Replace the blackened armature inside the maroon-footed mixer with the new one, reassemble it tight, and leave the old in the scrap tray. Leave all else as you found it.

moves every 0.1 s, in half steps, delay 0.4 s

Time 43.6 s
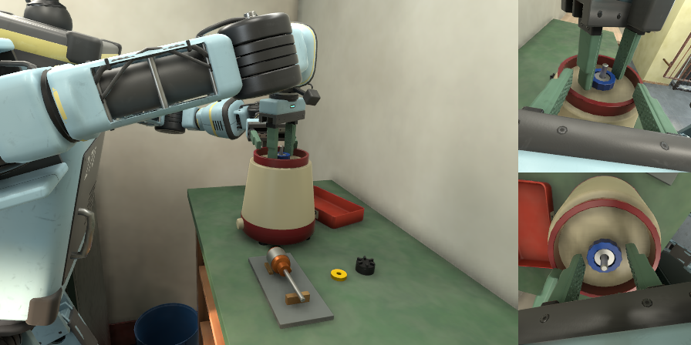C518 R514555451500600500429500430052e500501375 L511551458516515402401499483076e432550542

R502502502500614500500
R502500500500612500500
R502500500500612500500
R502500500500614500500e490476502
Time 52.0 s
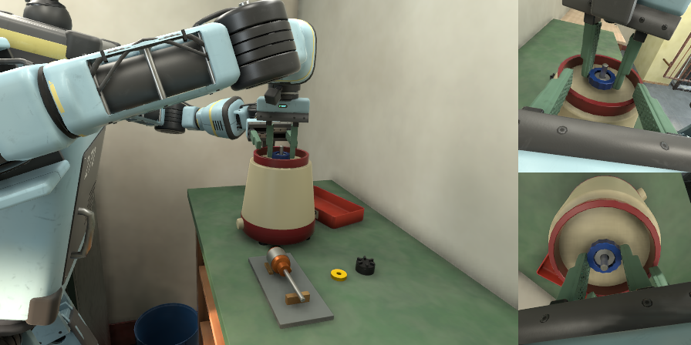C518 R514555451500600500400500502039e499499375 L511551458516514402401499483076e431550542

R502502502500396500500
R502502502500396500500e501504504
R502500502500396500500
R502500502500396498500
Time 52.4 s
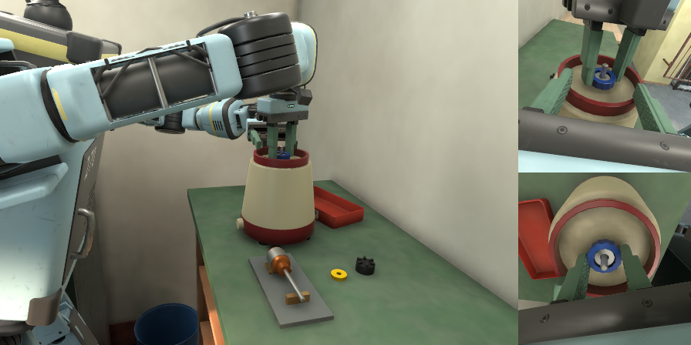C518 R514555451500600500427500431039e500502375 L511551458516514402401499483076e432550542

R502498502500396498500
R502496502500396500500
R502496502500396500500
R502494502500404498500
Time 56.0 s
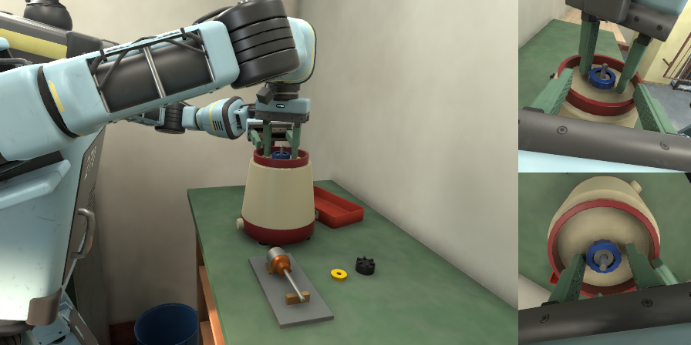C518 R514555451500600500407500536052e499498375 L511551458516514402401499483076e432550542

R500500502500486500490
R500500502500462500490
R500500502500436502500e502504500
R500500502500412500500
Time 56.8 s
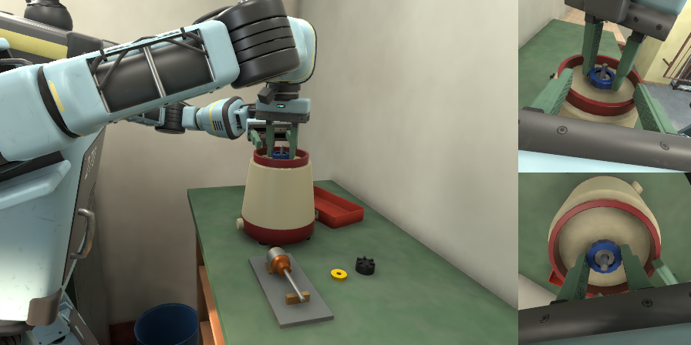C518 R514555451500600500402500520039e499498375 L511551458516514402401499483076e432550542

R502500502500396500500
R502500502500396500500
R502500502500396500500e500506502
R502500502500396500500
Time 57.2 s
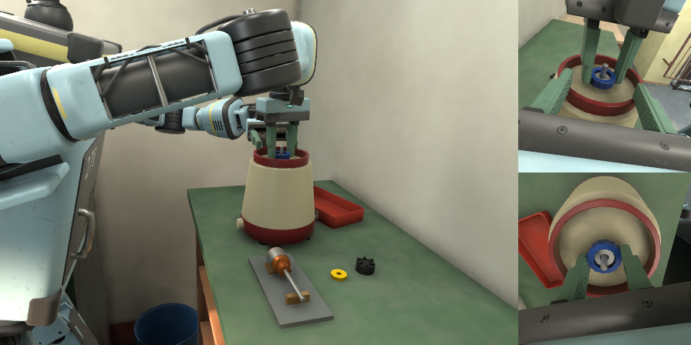C518 R514555451500600500416500446039e500501375 L511551458516515402401499483076e432550542

R502498502500396498500
R502498502500396498500
R502498502500396500500
R502498502498396500500
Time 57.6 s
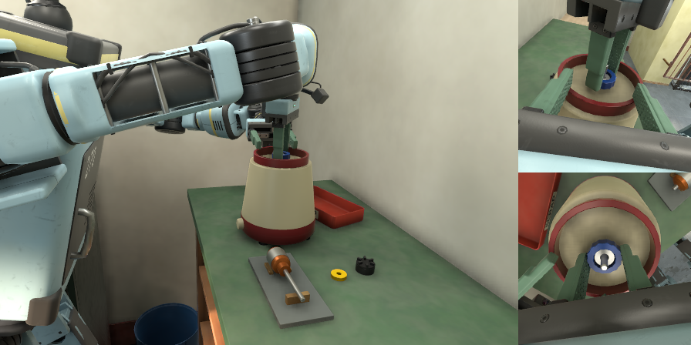C518 R514555451500600500477500403039e501504375 L511551458516515402401499483076e432550542

R502498502500406500500
R502498502500422500500
R502500502500448500500
R500500502500476500500
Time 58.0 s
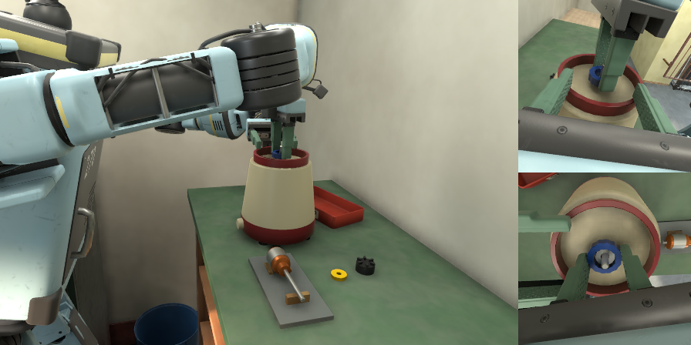C518 R514554451500600500551500414039e501505375 L511551458516515402401499483076e432550542

hold
hold
hold
R502490500 L499506506
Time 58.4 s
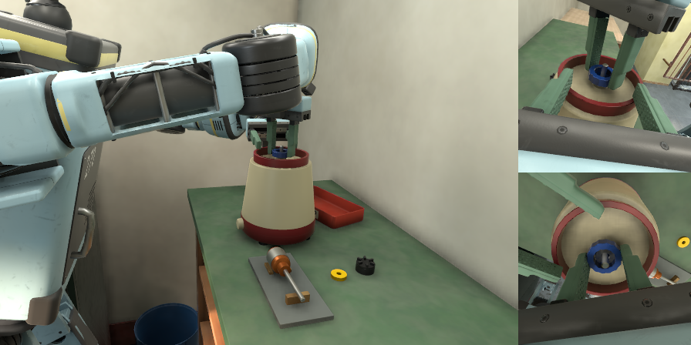C518 R514554451500600500586500448039e501507375 L511551458516514402401499483076e432550542

R502478500 L499490513508500498484
R502462502 L498464519510500500500
R504454499500504500500 L495452526512500499500
R525466482500522500500 L492500545516500500500
R551488462498544500500 L488560564519500504500
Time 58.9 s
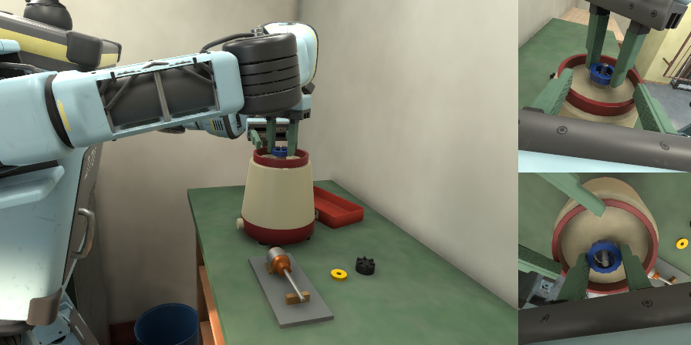C518 R514552451500600501586500449039e501507375 L511551458516516403401499483076e431550542

R575506449500560500500 L488590574520500506500e469500517
R583512442500568500500e510500461 L488592576519500504500e471500515
R587518438500572500500 L489594570521500503500
R583518439500574500500 L490594556519500504500
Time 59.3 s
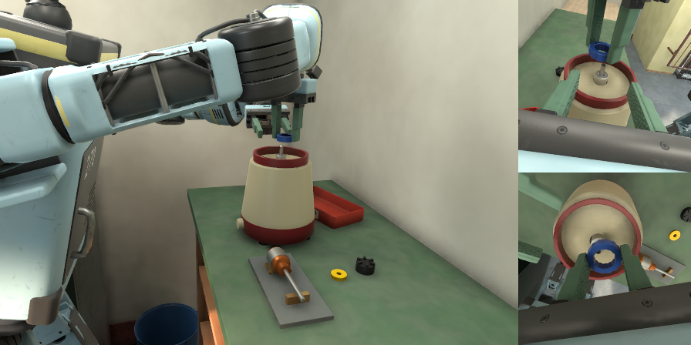C518 R518544448500600500580500440039e500502375 L510548466517526405401500483060e430544545

R578528444500574500500 L493586534517500502500
R569538452500574500500 L497574513513500503500
R553552464500572500500 L500544502
R539566473500572500500
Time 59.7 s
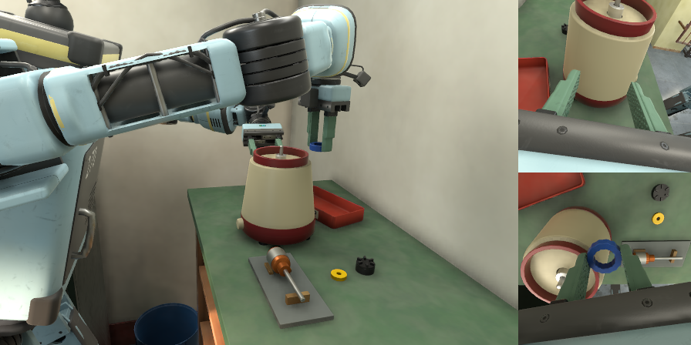C518 R535547436500600500540500408039e502503368 L507567481516540410401500483060e424544548

R525582482500574500500 L500502500502500500500
R512596489500574500500 L500500500
R503604497500572500500
R502606500500572500500
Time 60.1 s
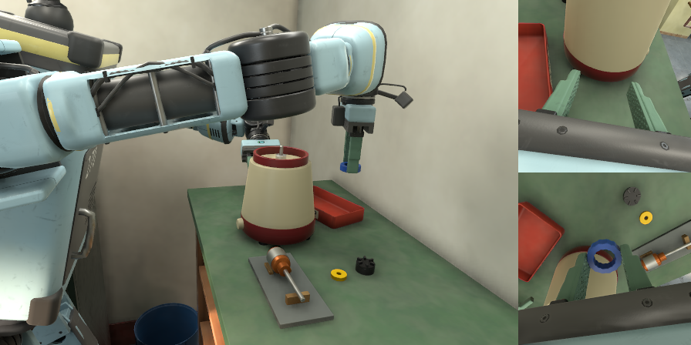C518 R549556426500600500486500401039e504507364 L507580484515546413401500483060e423547547

R500606502500572500500
R500602500500566500500
R498588500500542500500
R500568500500520498500
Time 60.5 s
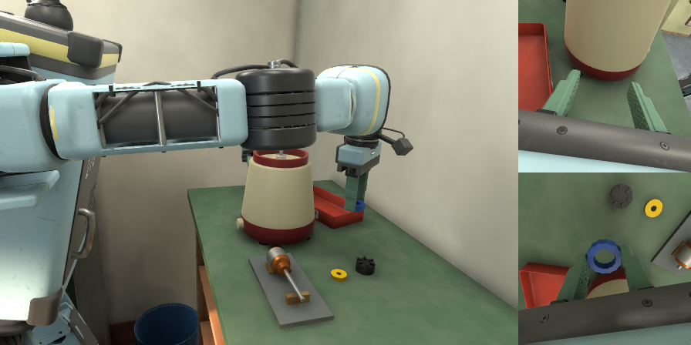C518 R551576424500600500437500423039e505516362 L507579484515547413401500483060e423547547

R500544500
R500524500
R500510500
hold
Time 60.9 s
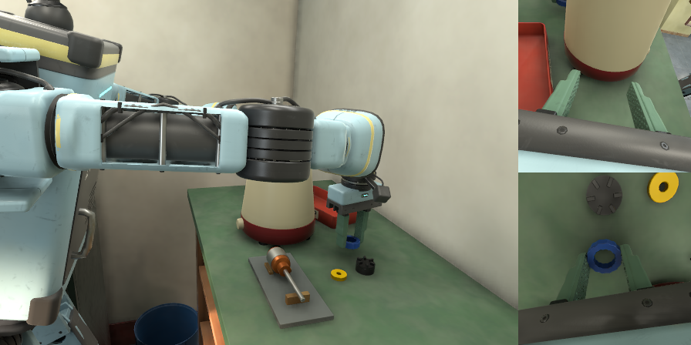C518 R551596424500600500412500453039e505527364 L507579484515547413401500483060e423547547

hold
hold
hold
R500502500500500500515
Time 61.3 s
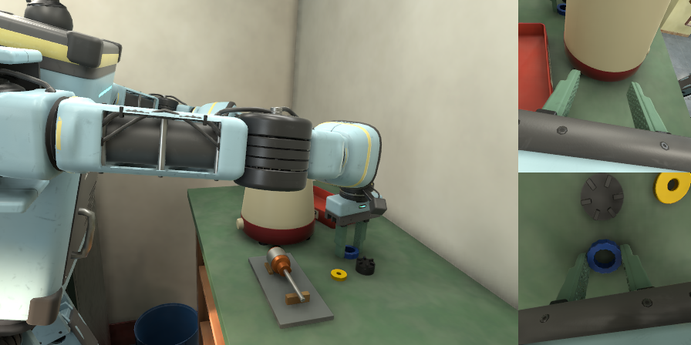C518 R551601424501600500411500454039e505530365 L507579484515547413401500483060e423547547

hold
R500502500
hold
R500496500
R500474500e502478498
R500446500500500500480
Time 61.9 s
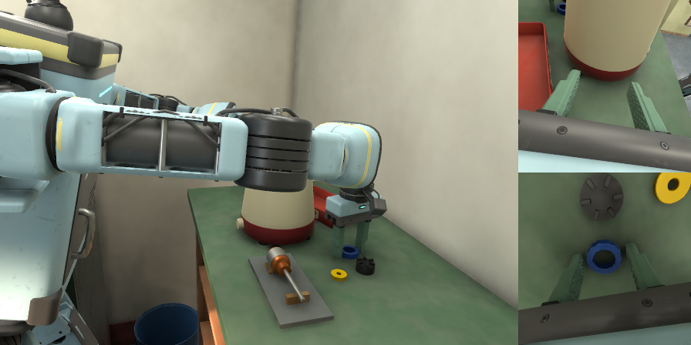C518 R551601424500600500411500454054e505531365 L507580484515547413401500483060e423547547

R500418500500502500500
R498402500500506502500
R500392500500508502500
R498392500500506500500
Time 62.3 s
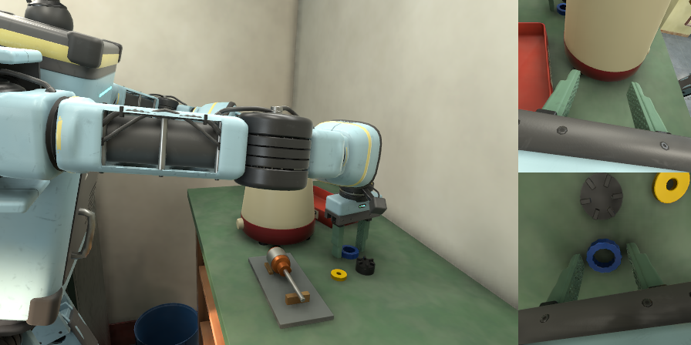C518 R551599424500600500411500454054e505529364 L507580484515547413401500483060e423547547

R494396501500506500500
R489402505500506500500
R474416512498508500500
R459432519498508500500
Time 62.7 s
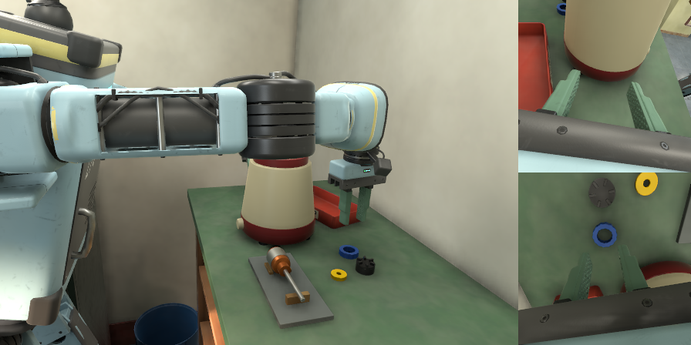C518 R551579424500600500410500457034e505518363 L507579484515547413401500483060e423547547

R440448526500506500500
R425464531500506500500
R412476538500508502500
R403484544500508502500e493478508
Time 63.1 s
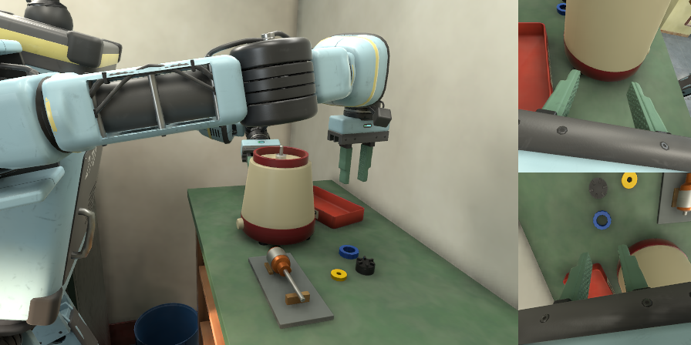C518 R548558425500600500408501462034e504508362 L507579484515547413401500483060e423547547

R399488545500506500500e491474514
R399490545500506500500
R401488543500506502500
R407490541500508502500
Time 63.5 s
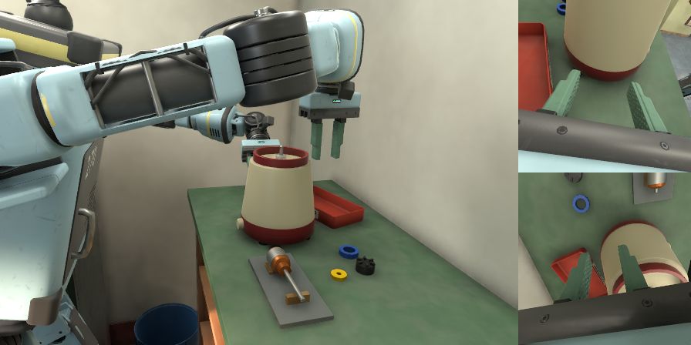C518 R533549432500600500406500467034e503502362 L507580484515547413401500483060e423547547

R427490533
R449494522
R477498509500502502500
R493500504
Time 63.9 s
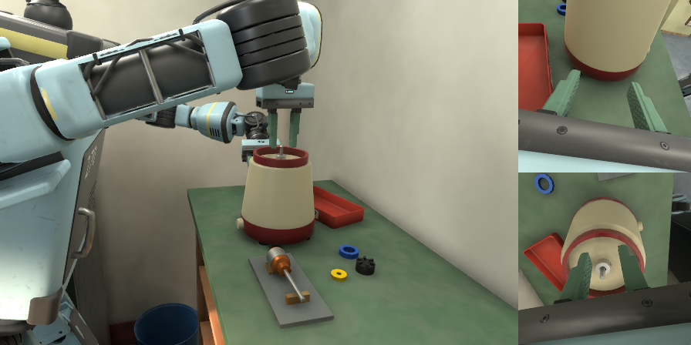C518 R511547442500600500404500471034e501497366 L507579484515547413401500483060e423547547

hold
hold
R502514502
R502530502
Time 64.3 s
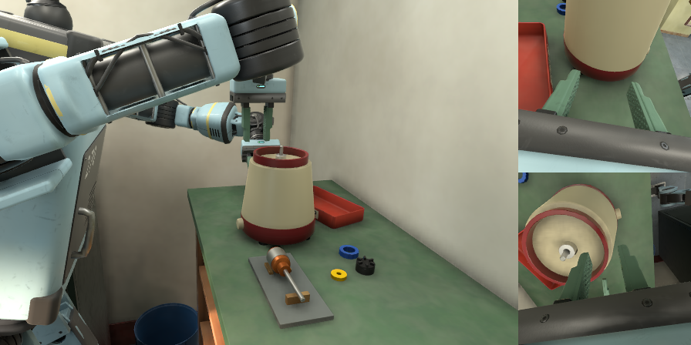C518 R500545447500600500403500474034e499495370 L507580484515547413401500483060e423547547

R502542502
R500544500
R500536500
R500526500
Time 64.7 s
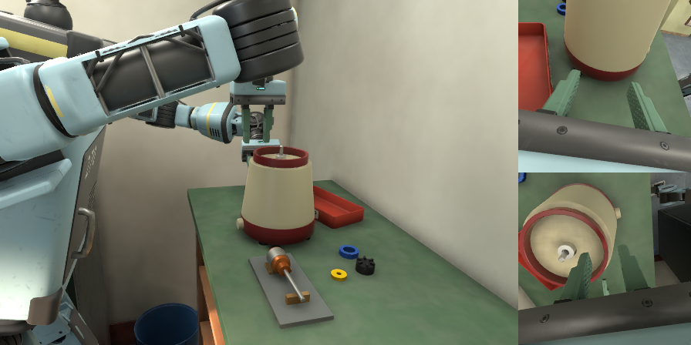C518 R500547447500600500403500474034e500496370 L507579484515547413401500483060e423547547

R500514500
hold
hold
R500500500500500500466
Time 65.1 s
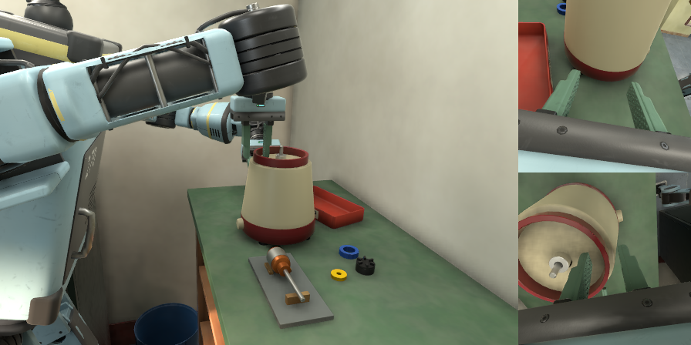C518 R500555447500600500403500474034e501500370 L507580484515547413401500483060e423547547

hold
hold
hold
hold
hold
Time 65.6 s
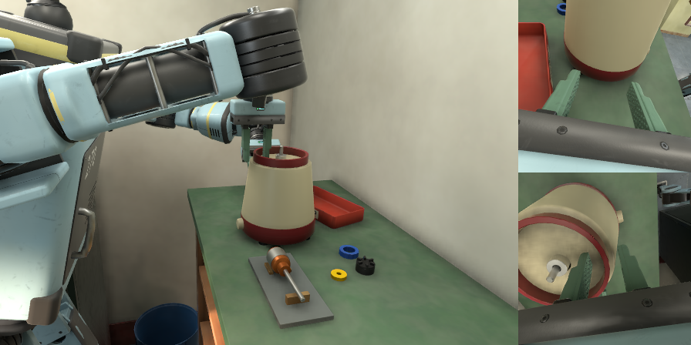C518 R500557447500600500403500474031e501501370 L507579484515547413401500483060e423547547

hold
hold
R500490502
R500478502
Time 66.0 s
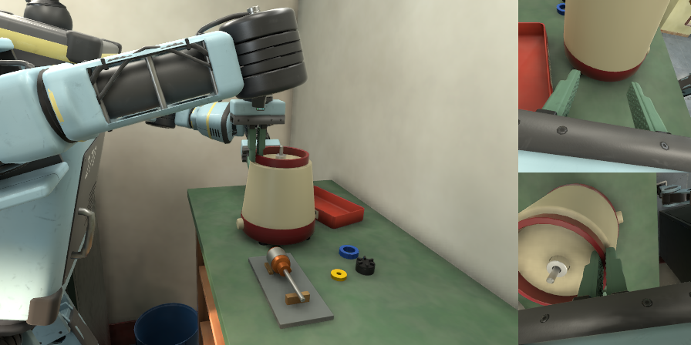C518 R500557447500600500403500475006e501501370 L507580484515547413401500483060e423547547

R500462502
R500448502
R501426504
R500406502
R500396500e477446507
R500398498e475446506
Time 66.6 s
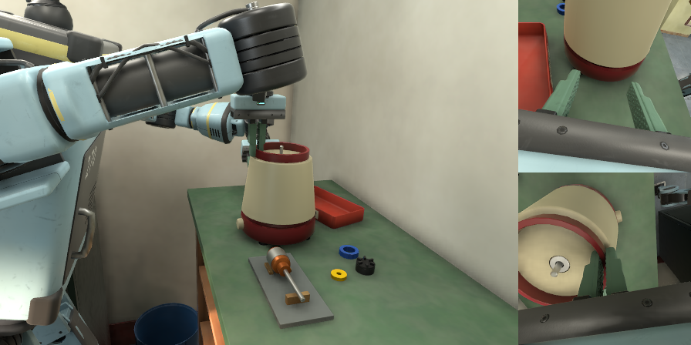C518 R500553447499600500403499475006e501499370 L507580484515547413401500483060e423547547

R500398500
R500398500
R500398500e463444518
R502400498500500498500e450432515 Le500502500
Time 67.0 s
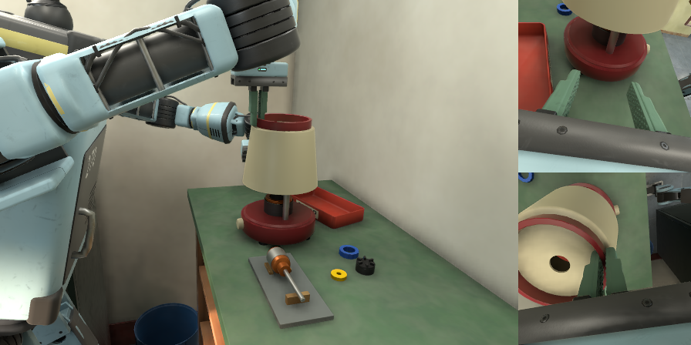C518 R500534447500600500403500474006e497490371 L507580484515547413401500483060e423547547

R507418486e457442501
R513444468e477462480
R527494439
R537532418
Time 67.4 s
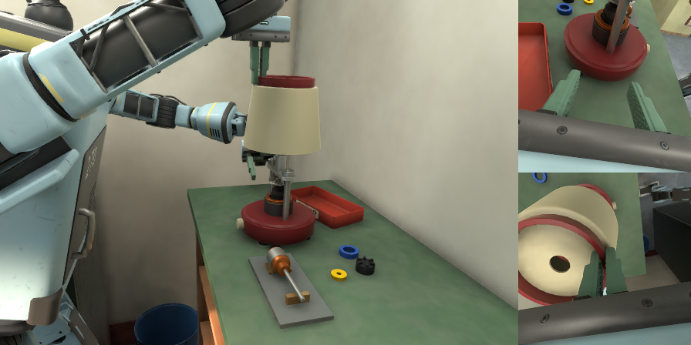C518 R500512447499600500403499474006e491479374 L507580484515547413401500483060e423547547

R543554406
R541550407
R539550407
R539552409
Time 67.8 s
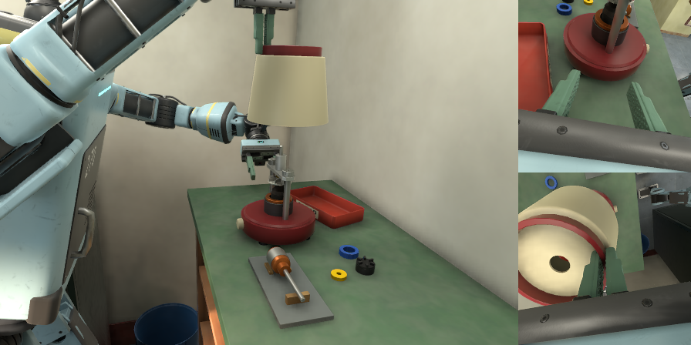C518 R503500441501600500403501474006e486471370 L507579485515547413401500483060e423547547

R541552409e508530414
R541550407
R541550407
R539550409
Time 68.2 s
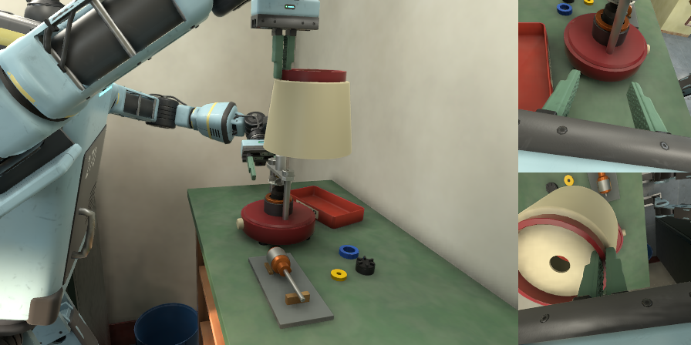C518 R512512420500600501403500474006e493478349 L507579484515547413401500483060e423547547

R539552409
R541552409
R541552407e484534436
R539550407
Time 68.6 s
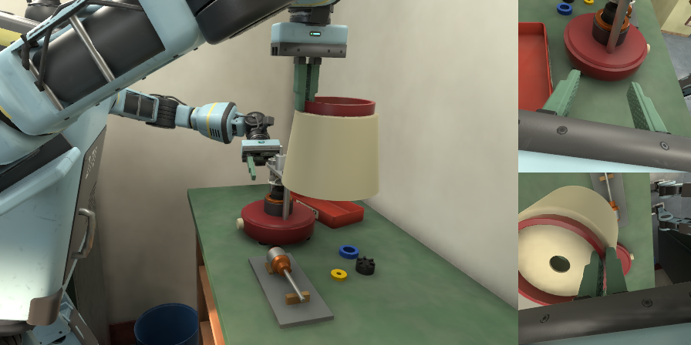C518 R520523401500600500403500474006e494485330 L507580484515547413401500483060e423547547

R539550407
R541552409
R541550409
R541550409
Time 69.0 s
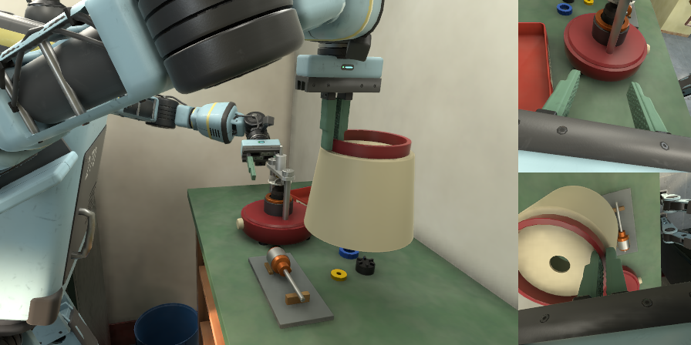C518 R529535381500600500403500474006e492494315 L507580484515547413401500483060e423547547

R539552409e480524466
R538552412
R531554428
R524558450
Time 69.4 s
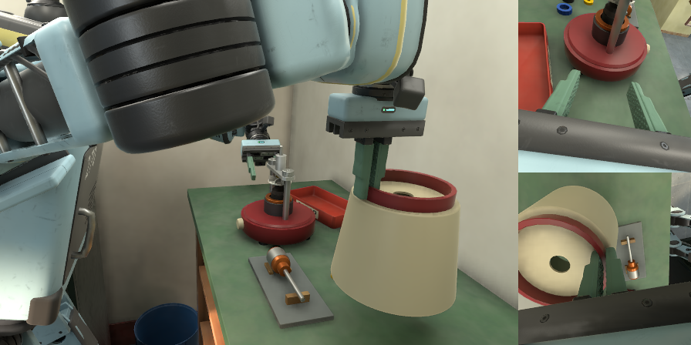C518 R538546361500600500403500474006e487503304 L507580484515547413401500483060e423547547

R513554475
R505544493
R500532500
R498520500
